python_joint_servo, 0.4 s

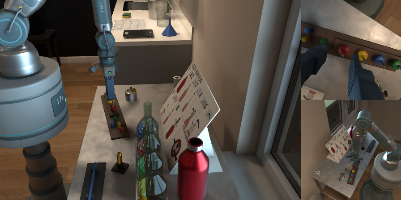R joints -21 39 139 2 2 2, 350 122 119, -1 0 -100, -30 96 0, 45. Torso joints 306. Base. Camera 581 -978 707, -4 87 -50, 100 3 -1
arm.servo_j([-0.362, 0.686, 2.418, 0.034, 0.042, 0.028])
arm.gripper.move(0.045)
torso.move(0.306)
base.move(0.000, 0.000, 0.000)

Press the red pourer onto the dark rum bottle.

arm.servo_j([-0.354, 0.790, 2.373, 0.012, -0.018, 0.042])
